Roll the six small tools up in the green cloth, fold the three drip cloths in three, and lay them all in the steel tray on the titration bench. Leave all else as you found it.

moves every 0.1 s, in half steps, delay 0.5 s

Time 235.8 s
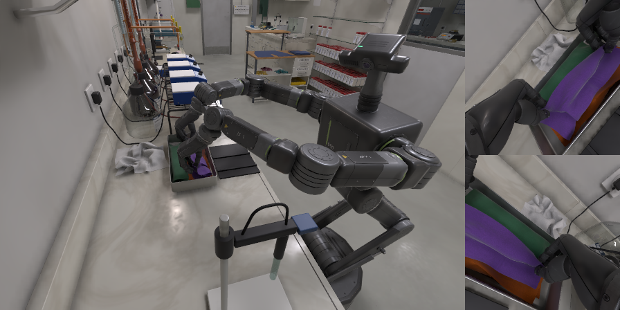C535 R455628454507600502404507474003t515533625i521551626m503551626r487547622l472549610e529585517 L467624404503600500600497494000t515463626i522451625m504452626r487453622l472451609e550582351

hold
hold
R501498498 L501496498
R500496497t501514496i500496498m501496498r500502500l500502500 L500496497t501487496i499505498m500502498r500499500l500499500
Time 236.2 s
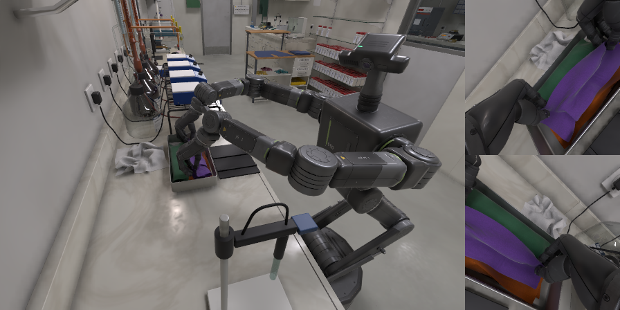C535 R455628454507600502404507474003t515533625i521551626m503551626r487547622l472549610e529585517 L466626404504600500600496495000t515463626i522451625m504452626r487453622l472451609e550583351

R498494496t501506498i500504500m501503499r500508500l501505499 L497496498t500495498i499497500m500495499r500492500l499493500
R497494498t500506499i500504500r500508500l500507500 L497498498t500495499m500497500r500495500l500495500
R498494499t500500499i500512501m500508499r500513501l500512500 L497498498t500501499i499490500m500491500r500492500l500493500
R498492499t500505499i501510500m500503499r500504500l500505500 L495496497t501497499i500493500m500497500r500498500l501498500
R500490497500500503500t500499499i501512497m500507499r500506499l500507500 L497494498t501504499i500489498m500493500r500493500l500494500
R500488497t500500499i500501499m500501500r500500499l500501500 L500492497t501501499i500497499m500499500r500498500l500497500
R501482498499500504500t500493500i500503500m500506500r500506500l500506500 L501484498t500507500i500495500m500494500r500493500l500493500
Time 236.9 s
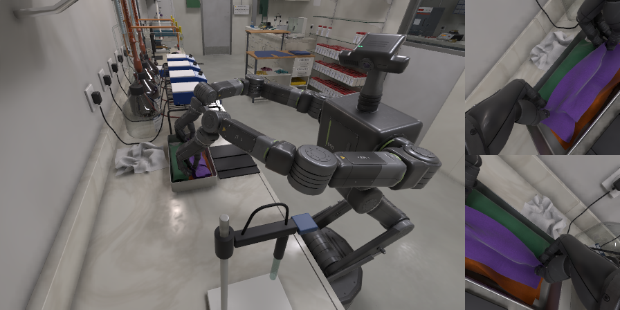C535 R454628453507600502404507474004t515533625i521551626m504553626r487549622l472551609e529585516 L465626404504600500600496495000t515463625i522451625m504451625r487451622l472449609e550583352

R502476497t500495500m500503500 L502476497t500504500i500499501m500496500r500496500l500496500
R502468497499500504500t500494500i500504500m500505500r500506500l500506500 L502470497500500503500t500508500i500494500m500492500r500492500l500492500
R501464496498500506500 L503464495i500495500
R497464493498500506500 L508464486500500503500t500504500e507476490
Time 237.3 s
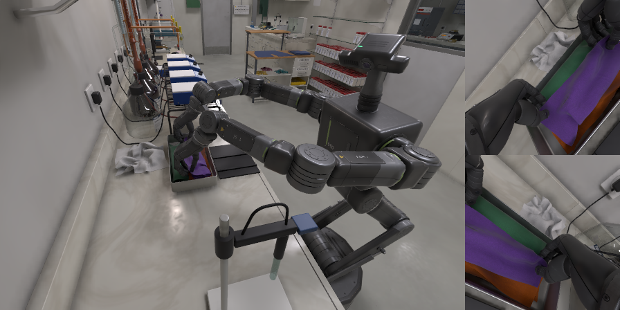C535 R453627453506600502404506474009t515536624i521561625m504559625r487559622l472560609e529585516 L464626404504600500600496495004t515462624i521443625m504444625r487444622l472443609e549584353

R491468491498500506500 L512466477e510478480
R485468487499500509500 L513468465500498503500
R480470483499500509500 L516470460
R483474483497500508500 L515474462499496502500
